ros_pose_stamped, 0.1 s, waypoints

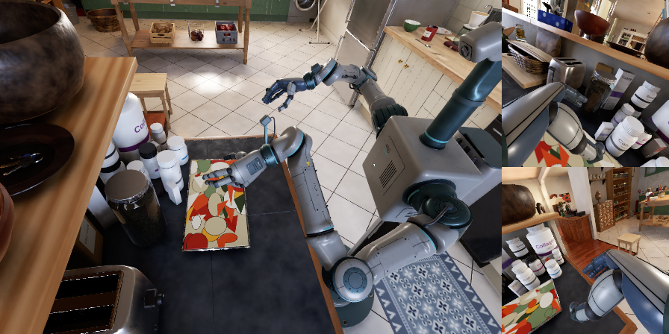R 499 -223 227, 50 59 -64, 76 -65 0, 59, tips 15 10 122, 21 84 123, 4 85 123, -13 85 119, -28 87 105. L 651 105 210, 76 -34 -55, -42 -91 -1, 82, tips 15 1 122, 23 -95 122, 6 -97 123, -9 -32 78, -19 -32 70. Camera 562 558 717, 0 -68 -73, -100 -6 6
right_pose: {position: {x: 0.4995, y: -0.2229, z: 0.2273}, orientation: {x: -0.821, y: -0.381, z: -0.386, w: 0.177}}
right_gripper: {position: 0.0592}
right_thumb: {thumb_x: 0.0148, thumb_y: 0.0103, thumb_z: 0.1222}
right_index: {index_x: 0.0213, index_y: 0.0843, index_z: 0.1230}
right_middle: {middle_x: 0.0041, middle_y: 0.0847, middle_z: 0.1226}
right_ring: {ring_x: -0.0127, ring_y: 0.0851, ring_z: 0.1193}
right_little: {little_x: -0.0277, little_y: 0.0866, little_z: 0.1051}
left_pose: {position: {x: 0.6512, y: 0.1053, z: 0.2095}, orientation: {x: 0.860, y: -0.192, z: 0.464, w: 0.095}}
left_gripper: {position: 0.0819}
left_thumb: {thumb_x: 0.0153, thumb_y: 0.0010, thumb_z: 0.1217}
left_index: {index_x: 0.0234, index_y: -0.0954, index_z: 0.1216}
left_middle: {middle_x: 0.0058, middle_y: -0.0966, middle_z: 0.1231}
left_ring: {ring_x: -0.0088, ring_y: -0.0315, ring_z: 0.0782}
left_little: {little_x: -0.0187, little_y: -0.0322, little_z: 0.0703}

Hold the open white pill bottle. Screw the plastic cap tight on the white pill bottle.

finished: true
